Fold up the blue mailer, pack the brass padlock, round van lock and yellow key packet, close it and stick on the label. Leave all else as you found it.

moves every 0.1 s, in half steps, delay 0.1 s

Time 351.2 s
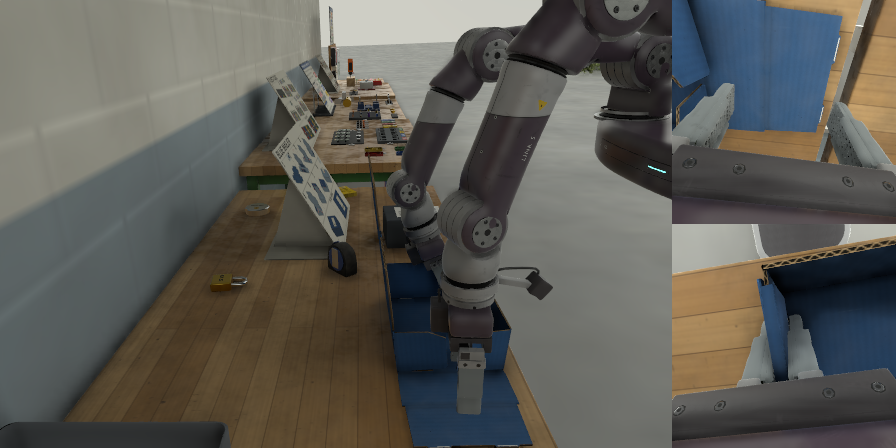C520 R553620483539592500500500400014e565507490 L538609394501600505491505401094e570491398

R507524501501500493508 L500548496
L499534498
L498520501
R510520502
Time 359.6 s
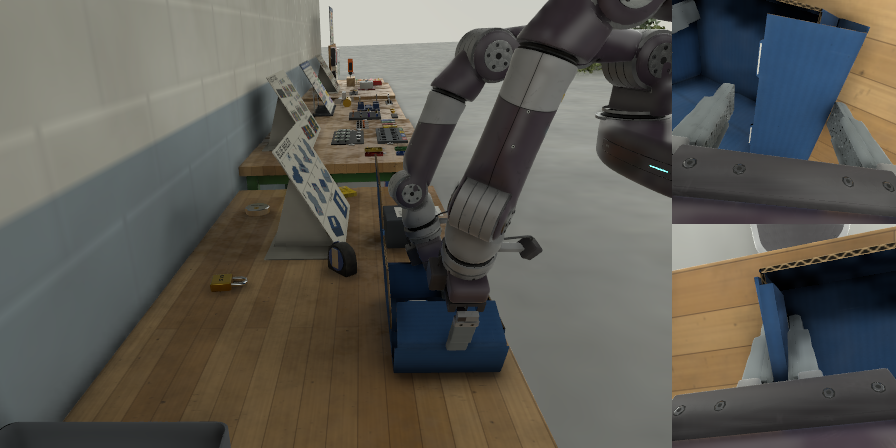C520 R553621483536593500498501400013e565508491 L539596423496586551499551414094e573487401

L499516516521498501493
R513504498 L498524505512500501500
L500524500507500501493
L499526498
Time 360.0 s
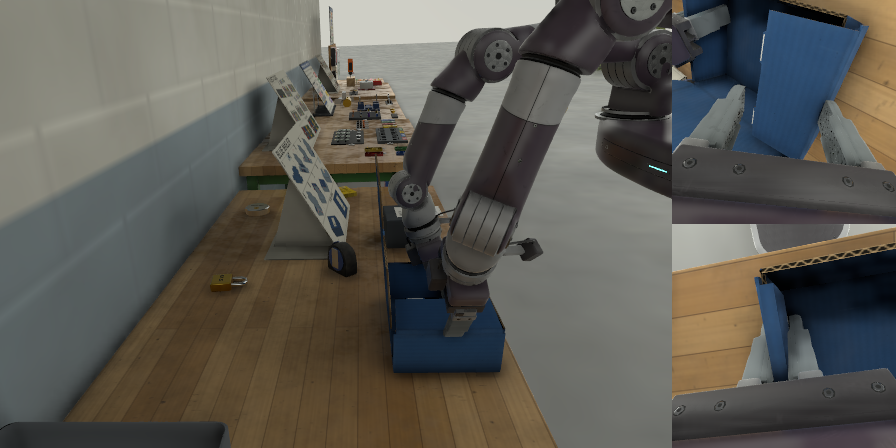C520 R553621483537593500498501400013e565507491 L539596425497580560500560420066e573490397

L499526498
hold
hold
L500524509
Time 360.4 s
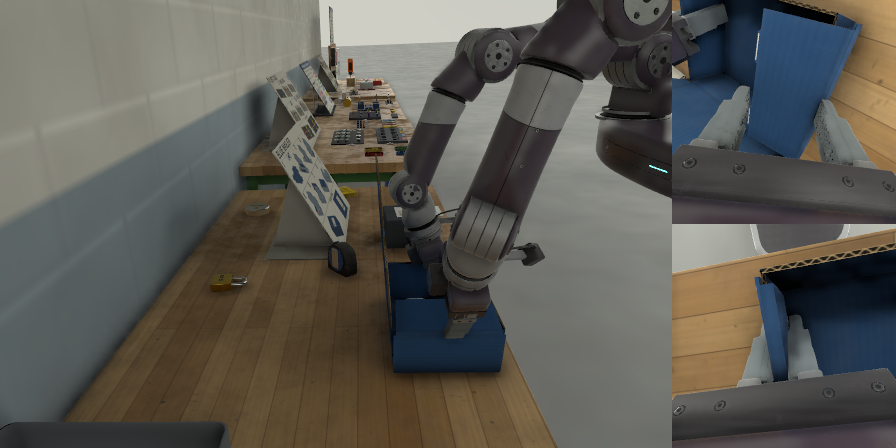C520 R553621483537593500497501400013e565508491 L539596424497580560500560420066e573491396

hold
L500522509504500503515
R510506497 L501514511
L500510513504500503513
R510508497 L500502513504502503500
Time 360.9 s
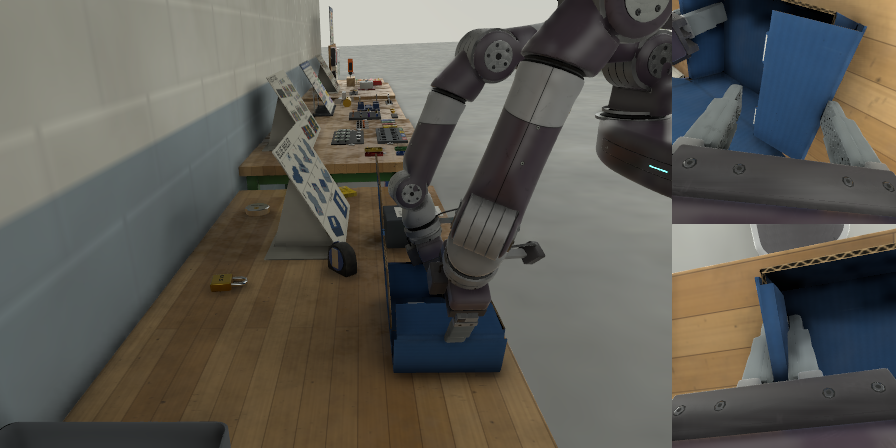C520 R553621483537593500497501400013e565508491 L539596424496580560500560420080e573490396

L500500509504502503500
L500510487495500503500
L500524462487500502500
L501534455487502500500
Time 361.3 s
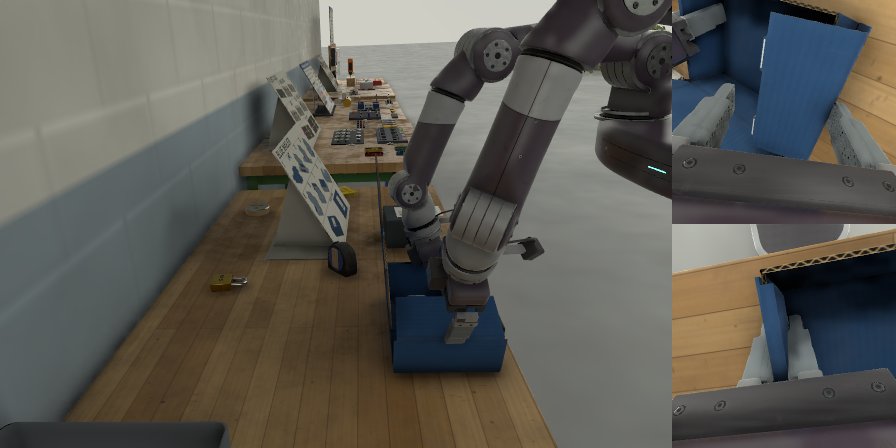C520 R553621483537593500498501400013e565507490 L538596422496583556499556417093e574489396

L500540458488502499500
R511510499 L500540471495502498500
L500534487
L503518505
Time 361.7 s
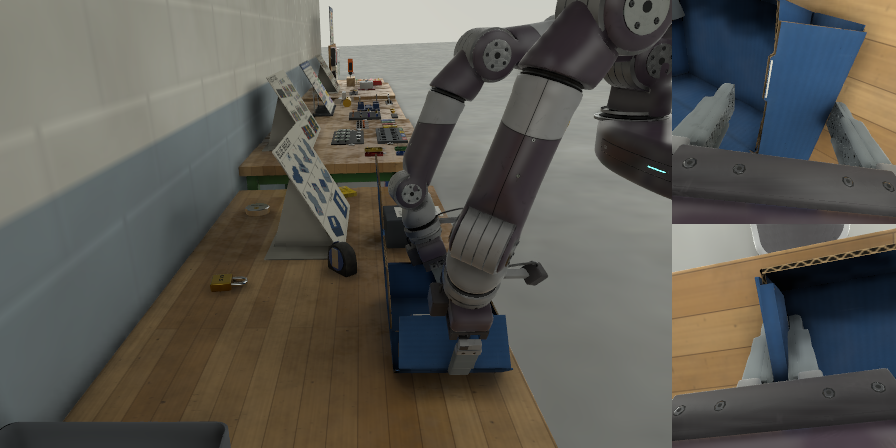C520 R553621483537593500498501400013e565507491 L538603414498587550498550413093e572494394

L503504521
L502490532503498501500
L502482541507498501500
L503482547512498501500
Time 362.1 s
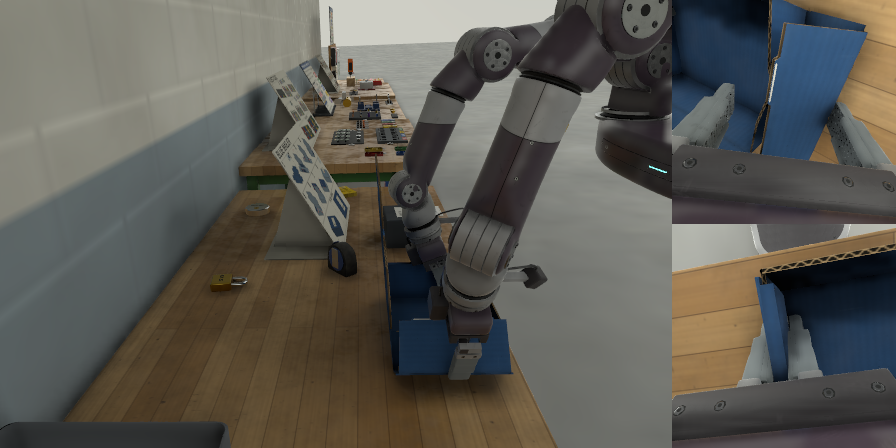C520 R553621483537593500498501400013e565507491 L538603415497588548499548412094e573493395

L503484552519498502500
L502488555525500501500
L501494553529500500492
L501508535524500500500
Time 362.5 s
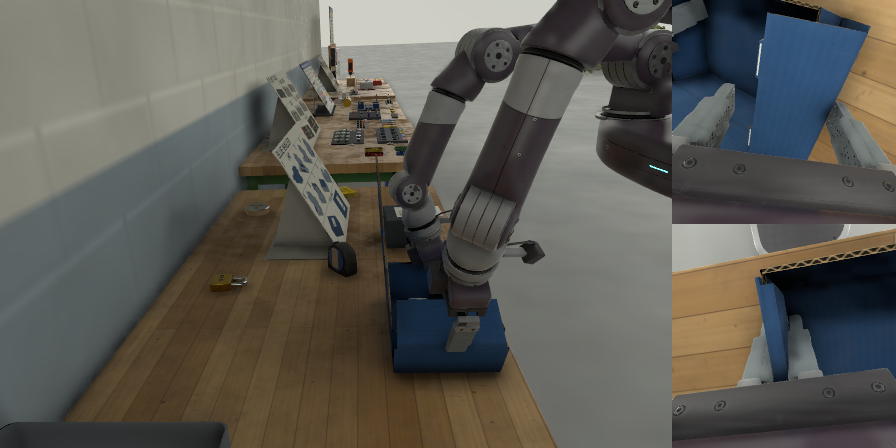C520 R553621483537593500498501400013e565508491 L538596424496584555499555416093e574488399

L500518513514500502493
L500526504
L500524500507500501492
L500528500
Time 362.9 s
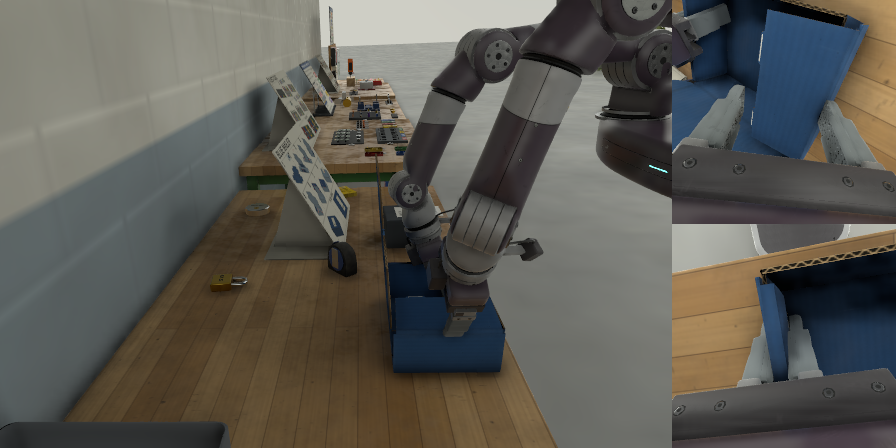C520 R553621483537593500498500400013e565508491 L539596425496580560499560420065e573490397

L499526498
hold
hold
Le487512500
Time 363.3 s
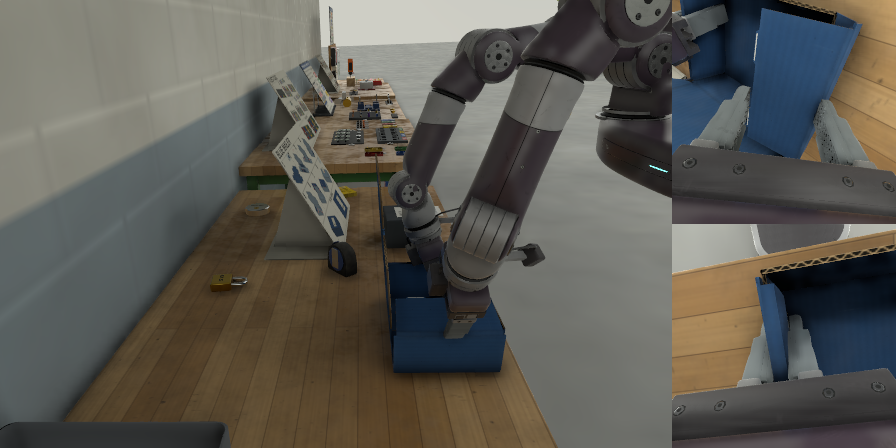C520 R553621483537593500498500400013e565508491 L539596424497579561499561421066e573491396

hold
hold
L501516511504500503513
L501508511502500504525
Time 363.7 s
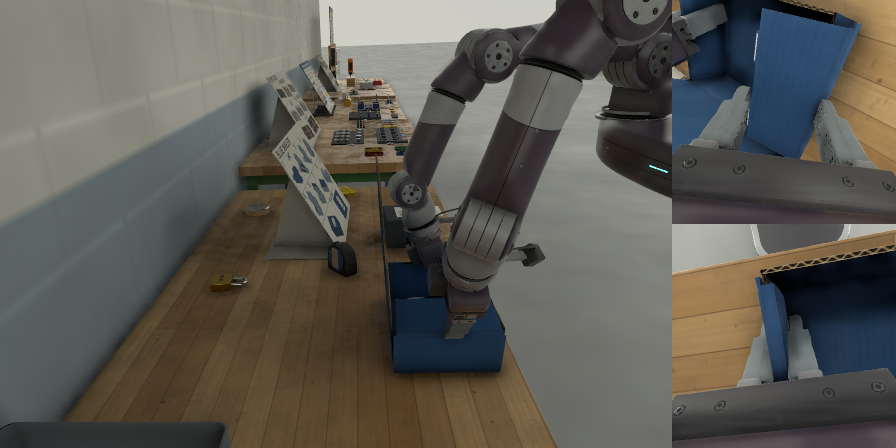C520 R553621483538593500498500400013e565508491 L539596424497580560499561420066e573491396

L501502511501500502500
L501500511503500501504
L500504496498500501500
L500512476492500502500
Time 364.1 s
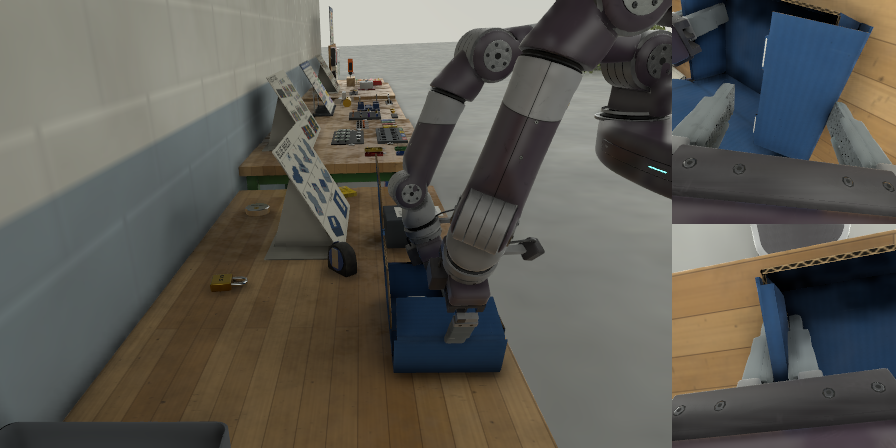C520 R553621483537593500498500400013e565507491 L538595424496581559499559419094e573488397

L500524462489500501500
L500532458488502499500
L501534460490502498500
L502534462494502496500
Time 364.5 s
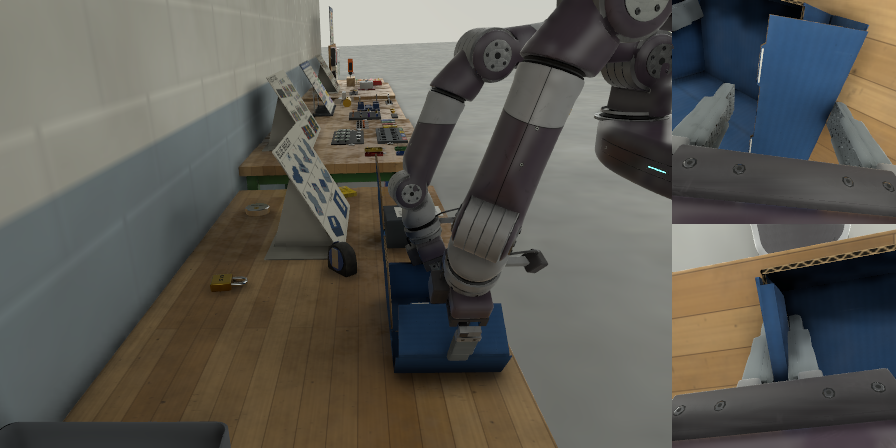C520 R553620483537593500498501400013e565507490 L538600416497586552498552414094e573492394

L501534469496502497500
L500530478
L499518489499500498500
hold
